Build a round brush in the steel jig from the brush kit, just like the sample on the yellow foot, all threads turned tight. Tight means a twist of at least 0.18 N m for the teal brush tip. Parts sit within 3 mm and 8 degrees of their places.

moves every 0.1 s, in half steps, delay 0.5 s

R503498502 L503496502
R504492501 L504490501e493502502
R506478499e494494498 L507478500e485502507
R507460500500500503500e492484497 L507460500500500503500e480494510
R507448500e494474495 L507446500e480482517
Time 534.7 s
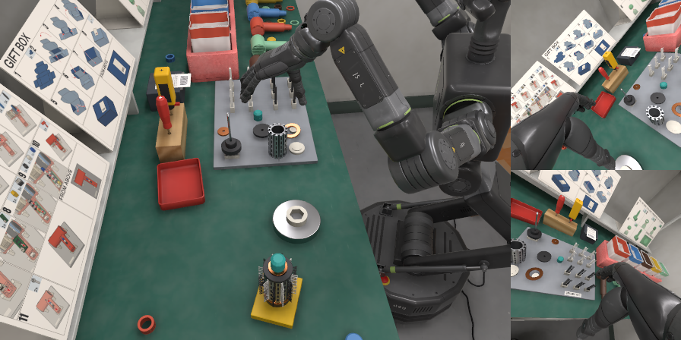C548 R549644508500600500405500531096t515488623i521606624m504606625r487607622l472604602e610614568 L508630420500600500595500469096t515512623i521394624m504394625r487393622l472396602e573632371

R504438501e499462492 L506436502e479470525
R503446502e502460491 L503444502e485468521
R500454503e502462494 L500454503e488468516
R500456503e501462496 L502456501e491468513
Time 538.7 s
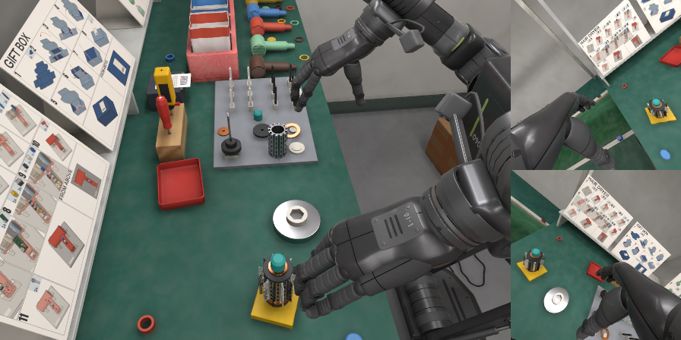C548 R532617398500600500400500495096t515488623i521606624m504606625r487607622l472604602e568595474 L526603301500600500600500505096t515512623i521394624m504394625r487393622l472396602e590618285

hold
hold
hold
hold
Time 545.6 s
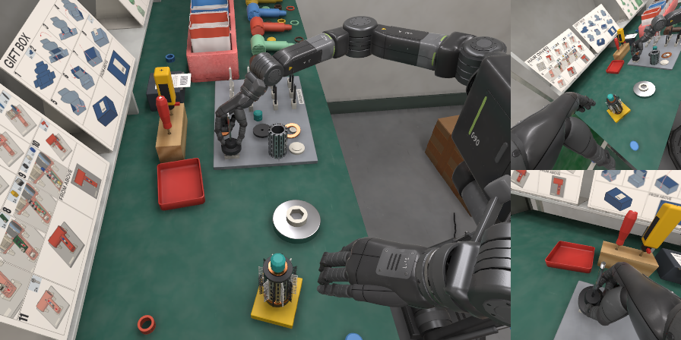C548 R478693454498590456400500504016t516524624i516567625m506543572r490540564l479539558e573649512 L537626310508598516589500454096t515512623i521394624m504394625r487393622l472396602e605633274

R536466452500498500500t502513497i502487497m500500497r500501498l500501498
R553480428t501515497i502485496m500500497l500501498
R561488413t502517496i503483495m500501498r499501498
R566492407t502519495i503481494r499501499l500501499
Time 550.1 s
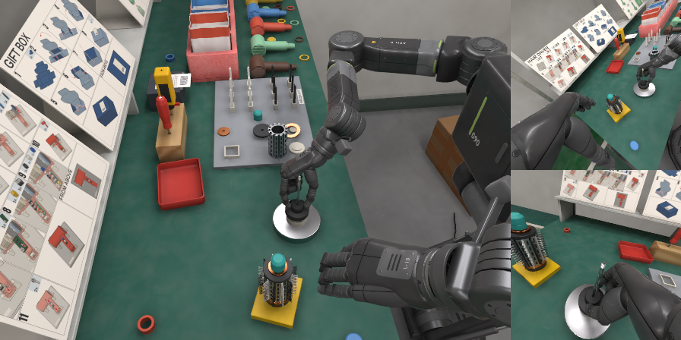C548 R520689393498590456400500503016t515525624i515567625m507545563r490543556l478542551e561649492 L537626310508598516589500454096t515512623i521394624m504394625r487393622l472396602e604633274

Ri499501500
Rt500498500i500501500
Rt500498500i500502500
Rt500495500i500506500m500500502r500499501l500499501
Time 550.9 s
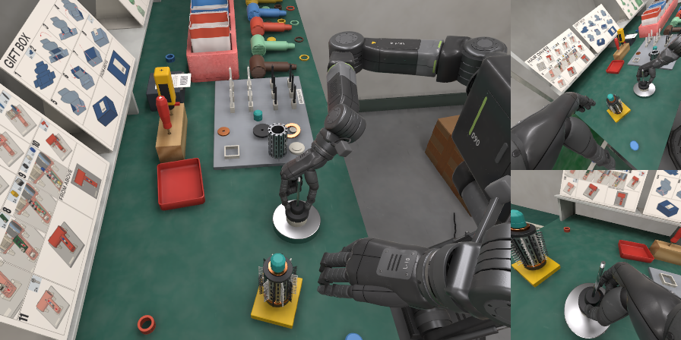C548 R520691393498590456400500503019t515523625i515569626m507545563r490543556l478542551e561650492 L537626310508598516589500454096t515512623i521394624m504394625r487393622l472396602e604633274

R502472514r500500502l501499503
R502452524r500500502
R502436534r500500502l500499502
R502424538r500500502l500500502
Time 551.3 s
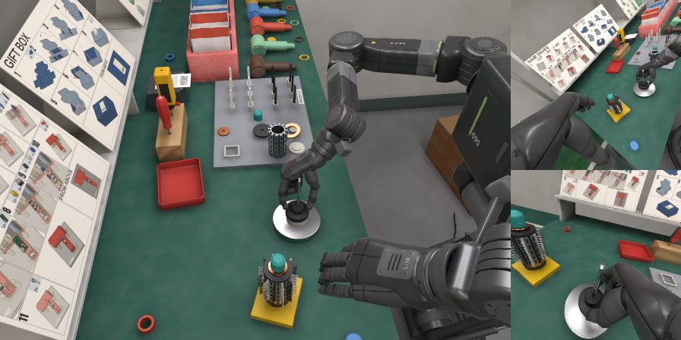C548 R520690393498590456400500503026t515518625i515575626m507544568r490540559l478540553e561650492 L537626310508598516589500454096t515512623i521394624m504394625r487393622l472396602e604633274

R504420538r500500502
R505430551501500498500t500495500i501504500
R503454577504502495500t500491500i501509500
R504482600505502494500i500508500
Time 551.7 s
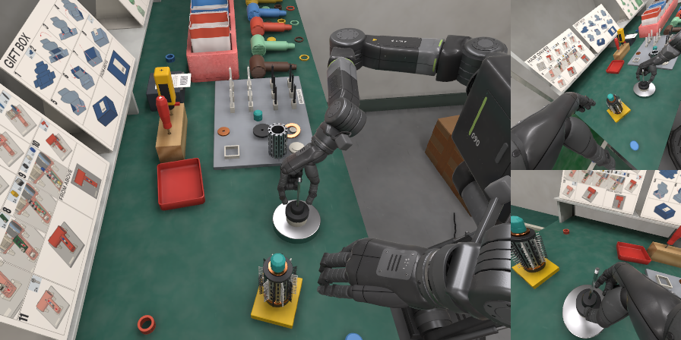C548 R520686395498590456400500503026t515519625i515575626m507544574r490540563l479539557e561648494 L537626310508598516589500454096t515512623i521394624m504394625r487393622l472396602e604633274

R503500614505504494500
R504510620506504495500e567496577
R505514621506504495500t500499500
R505514618506502495500
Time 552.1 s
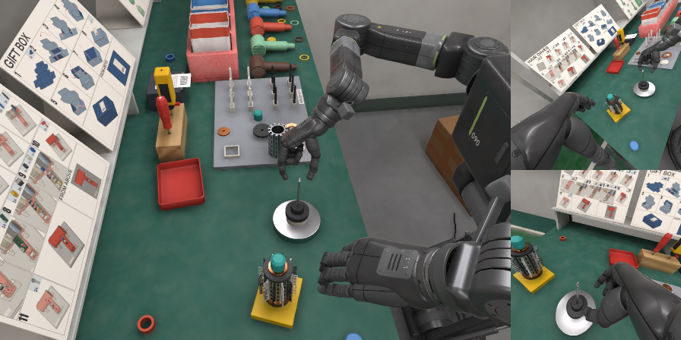C548 R520672403498590456400500503027t515518625i515576626m507544574r490540566l479539559e564640501 L537626310508598516589500454096t515512623i521394624m504394625r487393622l472396602e605633274

R504514620505502494500
R504512620505504494500
R504512620505504496500
R502516618505504496500
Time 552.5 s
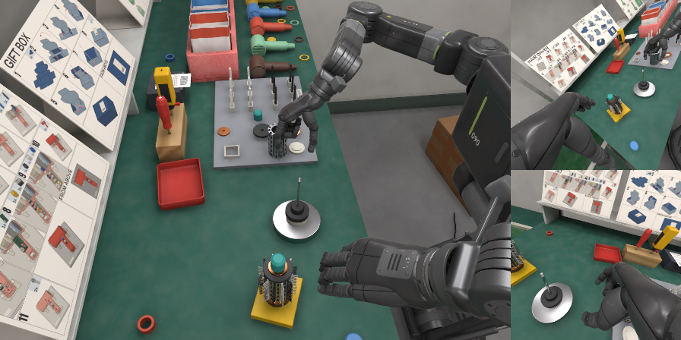C548 R521670424501591459400504506039t515510625i515584626m507544574r490540566l479539559e575638515 L537626310508598516589500454096t515512623i521394624m504394625r487393622l472396602e605633274

R503520617506504495500
R503536604506504495500
R502562578506504495500
R502580548505504494500
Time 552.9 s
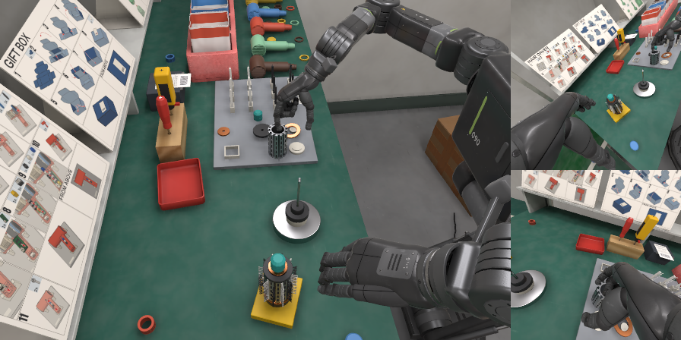C548 R521673447504593462401507508040t515509625i515584626m507544574r490540566l479539559e591639528 L537626310508598516589500454096t515512623i521394624m504394625r487393622l472396602e605633274

R500578520505504494500
R500566503
R503550492503500500500
R503532492
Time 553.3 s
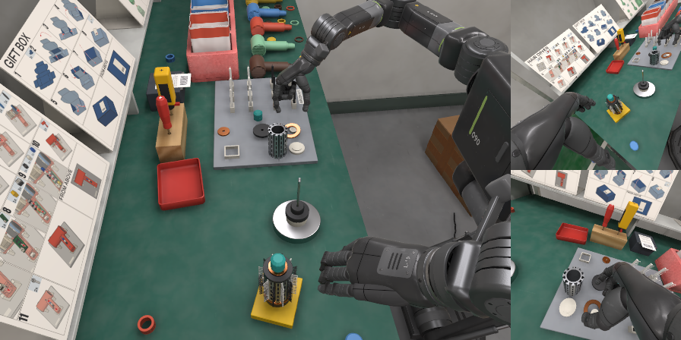C548 R522678470505594466401510511040t515509625i515584626m507544574r490540566l479539559e604640535 L537626311508598516589500454096t515512623i521394624m504394625r487393622l472396602e605633274

hold
hold
hold
R501506496501502498500
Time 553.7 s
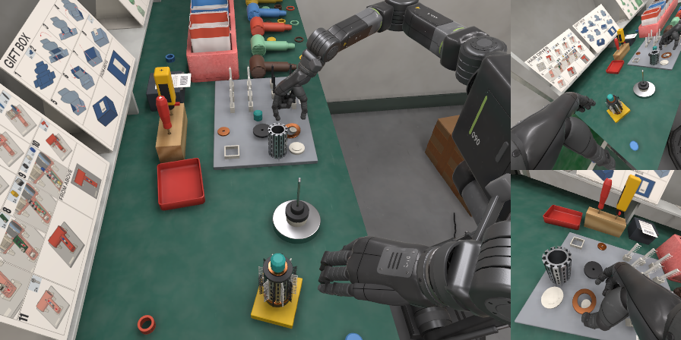C548 R522693477509594468402513513040t515509625i515584626m507544574r490540566l479539559e606643535 L537626311508598516589500454096t515512623i521394624m504394625r487393622l472396602e605633274

R500514493501502496500t500502500i500499500
R502516491t500505500i500497500e486496495
R501510496e492496497
Rt500504500i500496500
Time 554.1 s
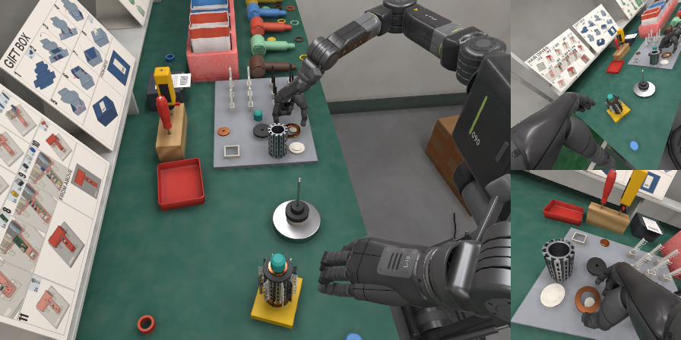C548 R522697476508595469402513513040t515509625i515584626m507544574r490540566l479539559e606644535 L537626311508598516589500454096t515512623i521394624m504394625r487393622l472396602e605633274

Rt500503500i500495500
Rt500503500i500495500
Rt500503500i500494500
Rt500504500i500493500
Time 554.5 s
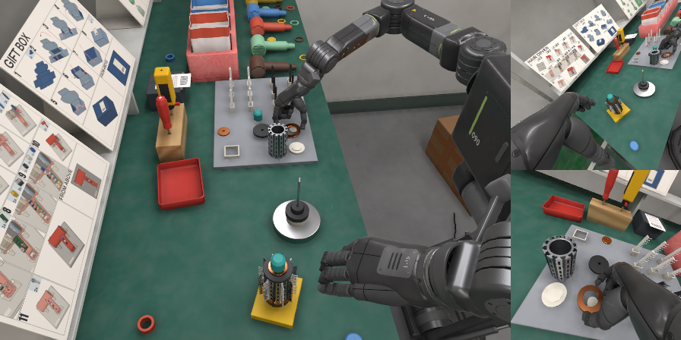C548 R522700474510595469402515514036t515512625i515582626m507544574r490540566l479539559e604644535 L537626311508598516589500454096t515512623i521394624m504394625r487393622l472396602e605633274

Rt500504500i500493500
Rt500503499i500496499
Rt500508499i501492498m500500498r500500498l500501499
Rt501513498i502487497m500500497r500500497l501500497
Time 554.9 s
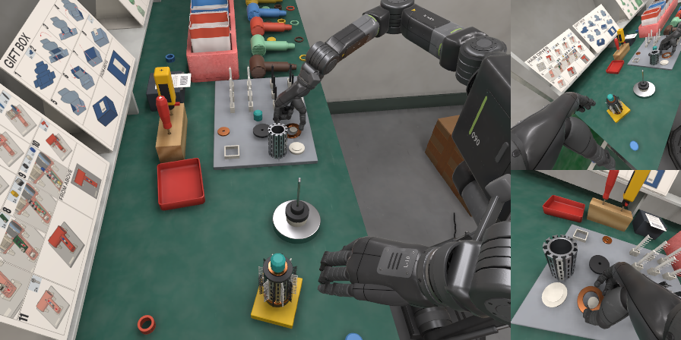C548 R522700474510595469402515514029t515516625i515577626m507544574r490540566l479539559e604644534 L537626311508598516589500454096t515512623i521394624m504394625r487393622l472396602e605633274

Rm500500497l501500497
Rm500500497r500500497l501500497
Rm500500497r500500497
Rm500500497l500500498
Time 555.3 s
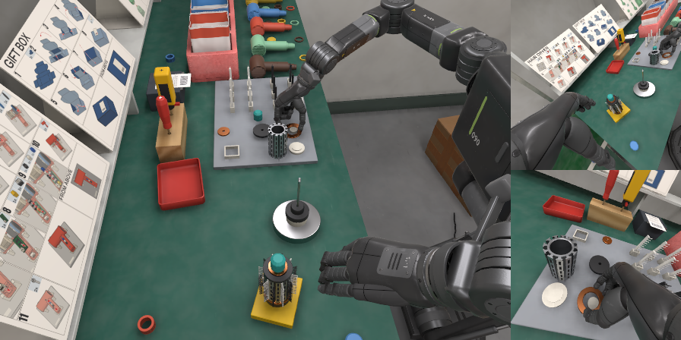C548 R522700474510595469402515514025t515517624i515571625m507544574r490540566l479539559e604644534 L537626311508598516589500454096t515512623i521394624m504394625r487393622l472396602e605633274

R501502498m500500497r500500497l500500498
hold
Rm500500497r500501497l500501498
hold
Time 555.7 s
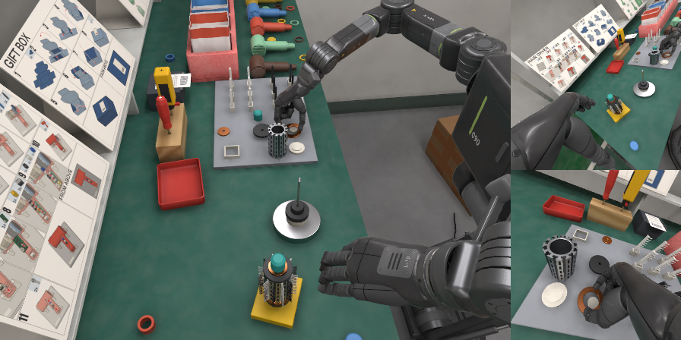C548 R522700474510595469402515514025t515518624i516571625m507544570r490540562l479539556e604644534 L537626311508598516589500454096t515512623i521394624m504394625r487393622l472396602e605633274

hold
R501488498m500501498r499501499l500501499
R501474498
R501456498
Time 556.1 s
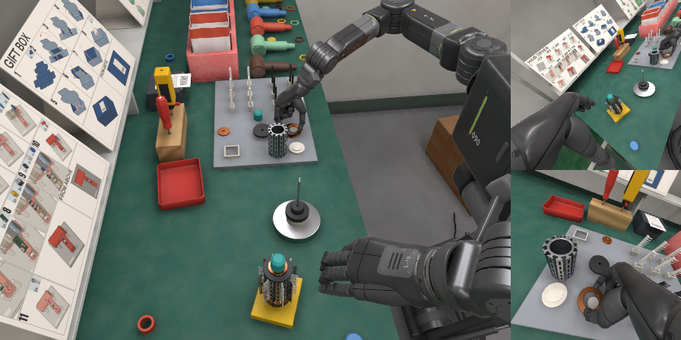C548 R522700474510595469402515514025t515517624i516571625m507544566r490540559l479539554e604644534 L537626311508598516589500454096t515512623i521394624m504394625r487393622l472396602e605633274

R503446500499500502500r500501499l500501499
R503424500498500503500
R501404496496500505500
R501396476496500505500
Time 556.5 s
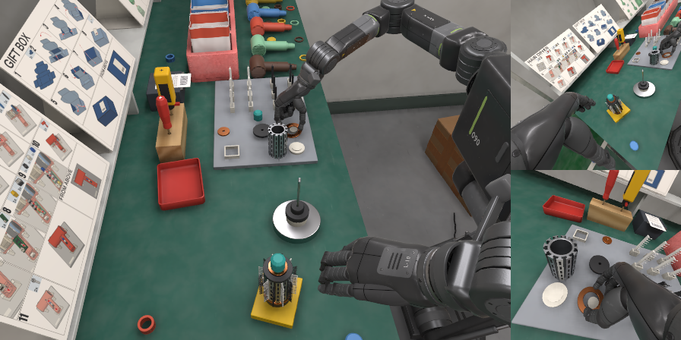C548 R522699474510595469402515514025t515518624i516571625m507545563r490542557l479541552e604644534 L537626311508598516589500454096t515512623i521394624m504394625r487393622l472396602e605633274

R501402451496500505500
R499426420495500506500
R497448396495500506500e435480467
R497466383495500506500
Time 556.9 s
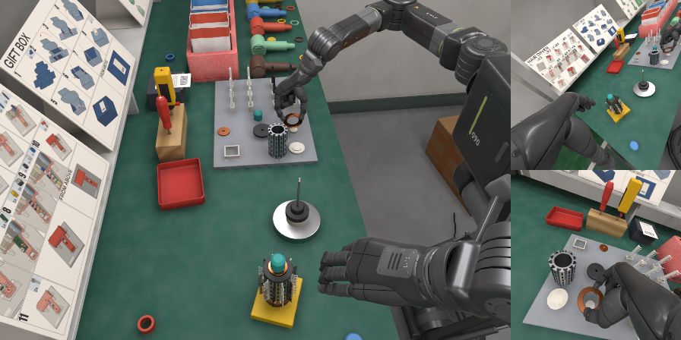C548 R522685474508594468402513514025t515518624i516571625m507545563r490542556l478542551e605641535 L537626311508598516589500454096t515512623i521394624m504394625r487393622l472396602e605633274

R498472382496500505500
R499476383496500505500
R498472384495500506500
R498472384495500506500
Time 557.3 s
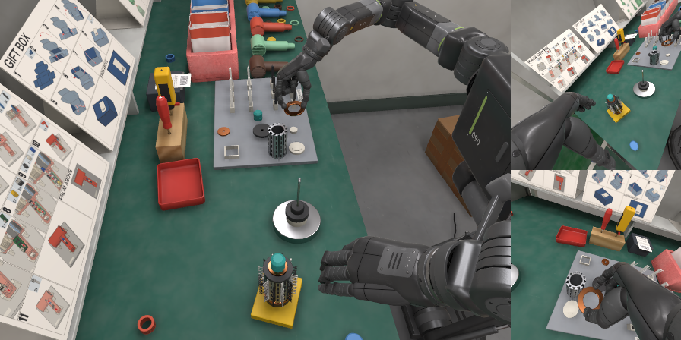C548 R522670463505594465401510514025t515518624i516571625m507545563r490542556l478542551e600638533 L537626311508598515589500454096t515512623i521394624m504394625r487393622l472396602e605633274

R499474383495500506500e425478420
R499474383495500506500e432474417
R498474384495500506500
R498472384495500506500
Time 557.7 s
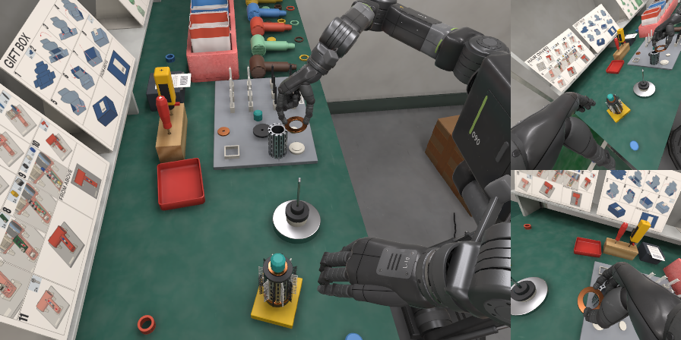C548 R521665439501593463401507514025t515518624i516571625m507545563r490542556l478542551e585635523 L537626310508598516589500454096t515512623i521394624m504394625r487393622l472396602e605633273

R500482388495500506500
R502508412495500506500
R502538444
R502564477
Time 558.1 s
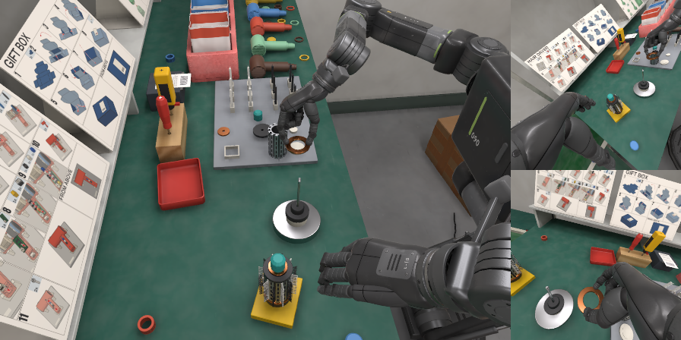C548 R520660415497592461401503514025t515518624i516571625m507545563r490542556l478542551e570632508 L537626310508598516589500454096t515512623i521394624m504394625r487393622l472396602e604634274

R502576494
R503582502
R502580504
R502568501
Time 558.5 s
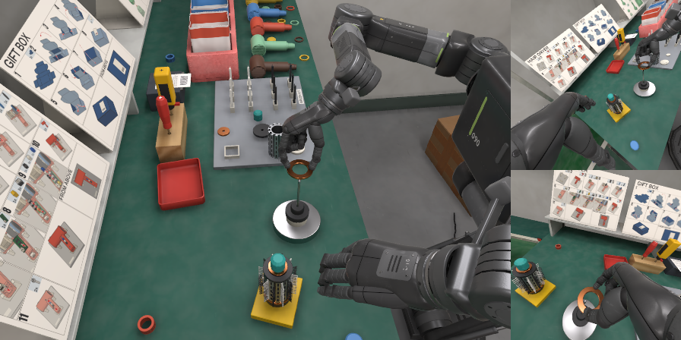C548 R520659395494591458401500514025t515518624i516571625m507545563r490542556l478542551e560629491 L537626310508598516589500454096t515512623i521394624m504394625r487393622l472396602e604633274

R502548501
R503526502
hold
hold
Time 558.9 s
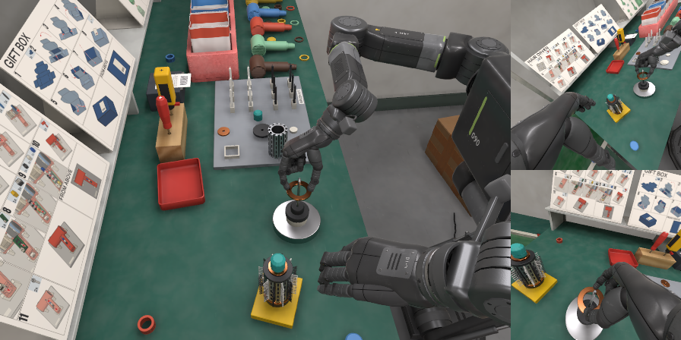C548 R520674393494590458401500514025t515518624i516571625m507545563r490542556l478542551e559637489 L537626311508598516589500454096t515512623i521394624m504394625r487393622l472396602e604633274

hold
hold
hold
R500496503
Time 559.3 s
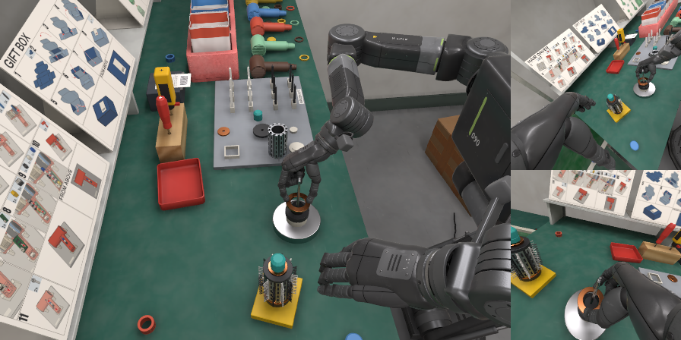C548 R520683393494590458401499514025t515518624i516571625m507545563r490542556l478542551e559643489 L537626310508598516589500454096t515512623i521394624m504394625r487393622l472396602e605633274

hold
R502496504
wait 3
R500506503
R500514503
R500518503
R500516503
R502516504
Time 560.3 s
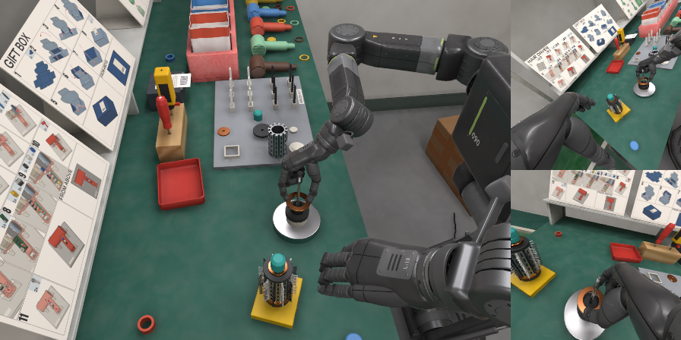C548 R520683393494590458401499514025t515518624i516571625m507545563r490542556l478542551e559643489 L537626310508598516589500454096t515512623i521394624m504394625r487393622l472396602e604633274

R503514502498500499500
R503514502
R502512501
hold
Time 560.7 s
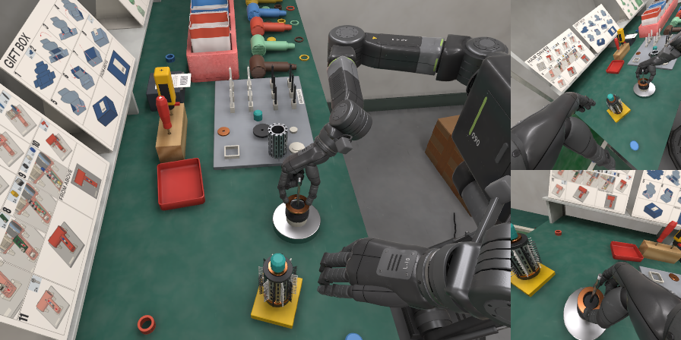C548 R519686393494590458401499514025t515518624i516571625m507545563r490542556l478542551e559644489 L537626310508598516589500454096t515512623i521394624m504394625r487393622l472396602e604633274

R502502501
hold
hold
hold
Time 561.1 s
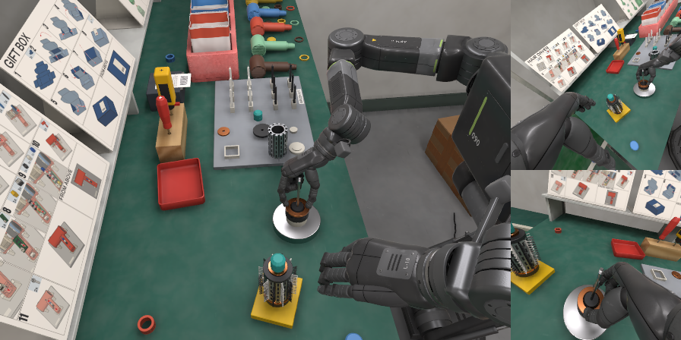C548 R520689393494590457401500514025t515518624i516571625m507545563r490542556l478542551e559646489 L537626310508598516589500454096t515512623i521394624m504394625r487393622l472396602e604633274

R503494502t501511498i501491498m500500501l500500501
R503492502t500505499i500498499m500499505r500499502
R500492503t500498500i500506500m500499509r500498507l501499504
Rt499495500i499509500m499501507r500498509l501498505
Rt499494500i499509500m499500506
Ri500504500
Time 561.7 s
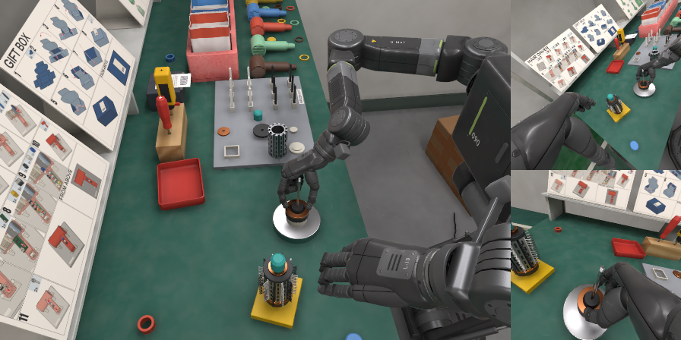C548 R520690393494590457401500514025t515518624i516571625m507545563r490542556l478542551e559647489 L537626310508598516589500454096t515512623i521394624m504394625r487393622l472396602e604633274

Rt500499500i500501500l500500502
R504488505r500500501
R505474514l500500502
R506454522
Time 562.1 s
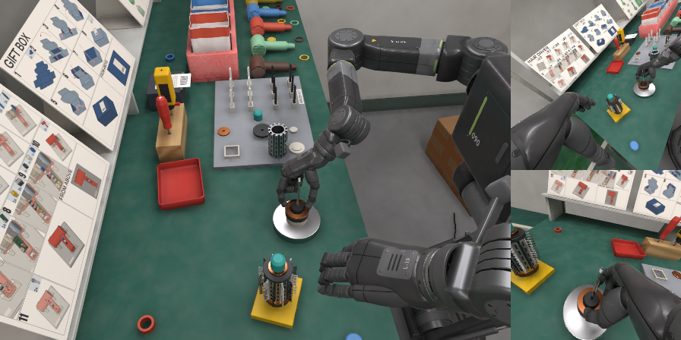C548 R520689393494590457401500514029t515516624i515576625m506544571r490540562l479541555e559646489 L537626310508598516589500454096t515512623i521394624m504394625r487393622l472396602e604633274

R506438529
R506430536l500499501
R506428539
R501442553506498499500t500495500i500505500
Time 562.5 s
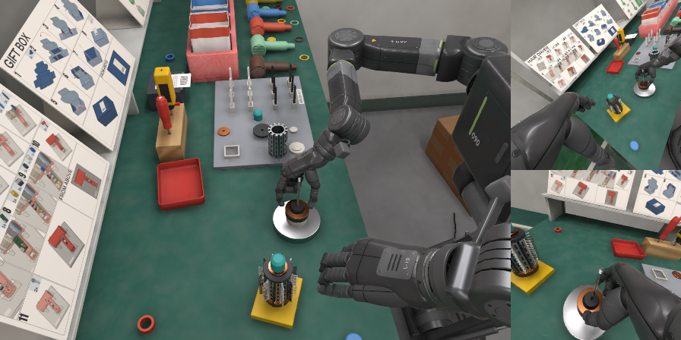C548 R520689394494590457401500514034t515513624i515580625m506544574r490540566l478540558e559646490 L537626310508598516589500454096t515512623i521394624m504394625r487393622l472396602e604633274

R493466574516494499500l501500500
R487490592523490499500
R483500604526488499500
R481506607528488499500
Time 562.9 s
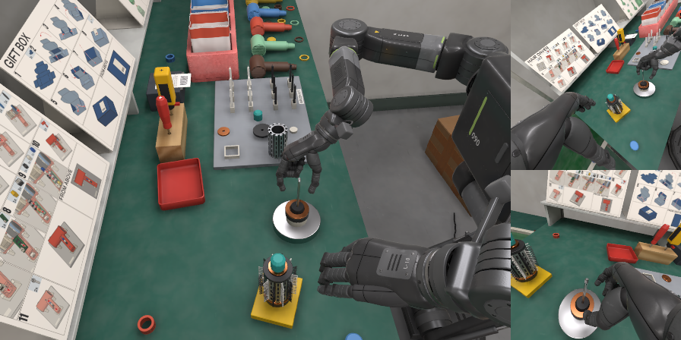C548 R520678399494590457401500514034t515513624i515580625m506544574r490540566l478540559e561640494 L537626310508598516589500454096t515512623i521394624m504394625r487393622l472396602e604633274

R481506607528488499500
R481506607528490499500
R482506606526490499500
R485508598526490499500e537488537
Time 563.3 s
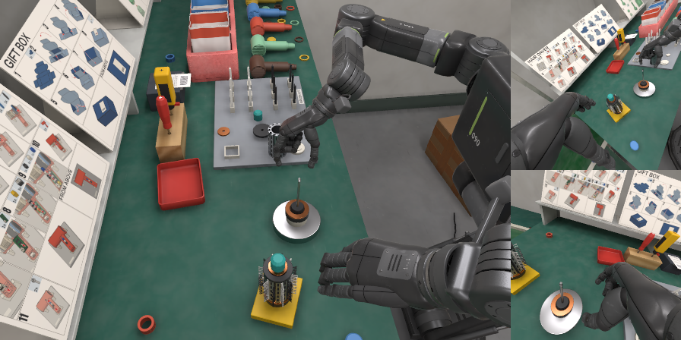C548 R519671415496594467400499509041t515509624i515585625m506544574r490540566l479539559e568634506 L537626310508598516589500454096t515512623i521394624m504394625r487393622l472396602e604633274

R486508584523490499500e528488526
R491510560518494499500e517496515
R496518536
R500518517
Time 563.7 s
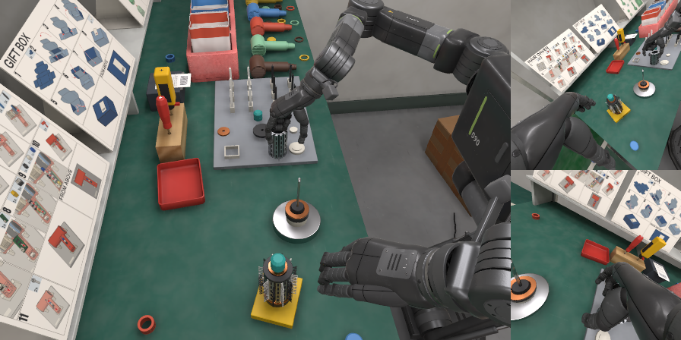C548 R515673434499599483400499502041t515508624i515585625m506544574r490540566l479539559e574633513 L537626310508598516589500454096t515512623i521394624m504394625r487393622l472396602e605633274

hold
hold
hold
R502514501
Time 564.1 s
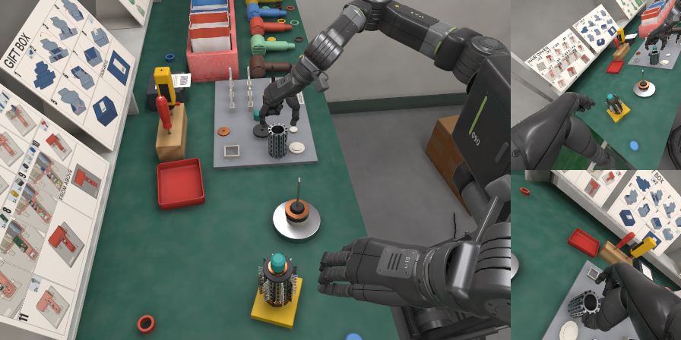C548 R512675452500600499400500496041t515508624i515585625m506544574r490540566l479539559e580633520 L537626310508598516589500454096t515512623i521394624m504394625r487393622l472396602e605633274

R502530501502498501500
R503538500
R502532501t500504500i500497500
R502522501t500506500i500494500
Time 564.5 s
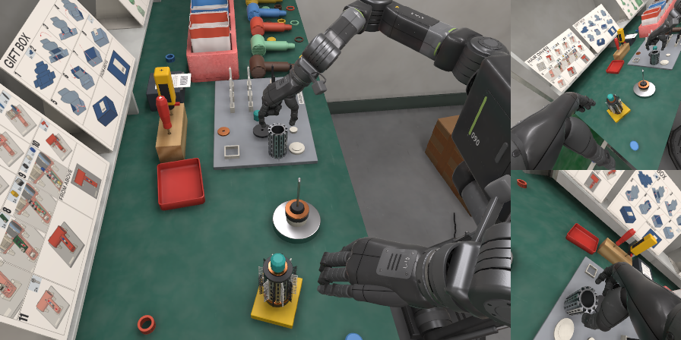C548 R511677453500600500400500496041t515508624i515585625m506544574r490540566l479539559e581633520 L537626310508598516589500454096t515512623i521394624m504394625r487393622l472396602e604633274

R502512501
Rt500504500i500495500
Rt500499500i500495500
Rt501500500i500499500
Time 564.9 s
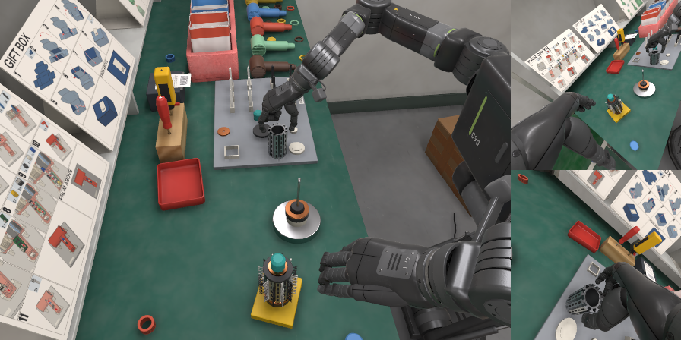C548 R511683453500600500400500495041t515509624i515585625m506544574r490540566l479539559e581635520 L537626310508598516589500454096t515512623i521394624m504394625r487393622l472396602e604633274

Rt501509499i501491499m500500499r500500498l500500499
Rt502519498i502483498m501500497r500500497l500500497
Rt502524496i503478496r500500497
Ri502479496m500500497r500500497l501500497
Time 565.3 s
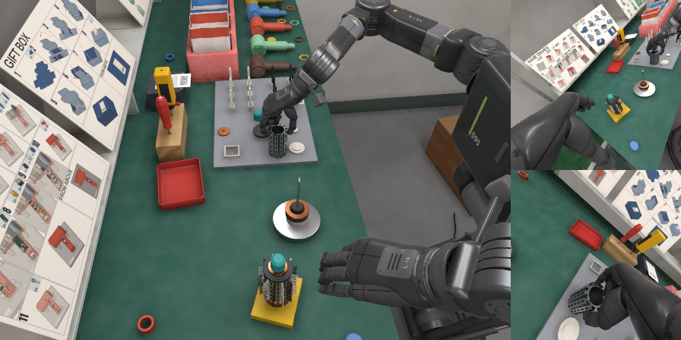C548 R511685453500600500400500495034t515512624i515579625m506544574r490540566l479539559e581637520 L537626310508598516589500454096t515512623i521394624m504394625r487393622l472396602e604633274

Rt502524495i502476494m500500497r500500497
Rm500500497r500500497l501501498
Ri502476495m500500497r500500497l500500498
hold
R502486501m500500497r500501497l500500498
